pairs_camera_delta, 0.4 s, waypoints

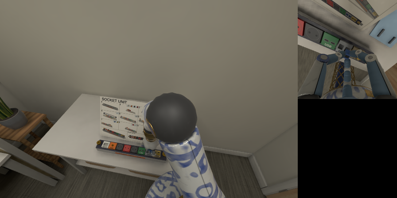R 14 306 718, 1 72 69, 98 13 -16, 14, tips 0 -14 146, 14 7 146, -13 8 147. Base. Camera 811, 0 -73 -69

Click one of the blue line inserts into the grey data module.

position x=+0 y=+11 z=+10 rotation rx=+0.3 ry=+1.2 rz=+0.8 grip=-14 thumb thumb_x=+0 thumb_y=+5 thumb_z=-3 index index_x=-11 index_y=-5 index_z=-5 middle middle_x=+11 middle_y=-4 middle_z=-5 | base forward=+0 left=+0 turn_left=+0.0
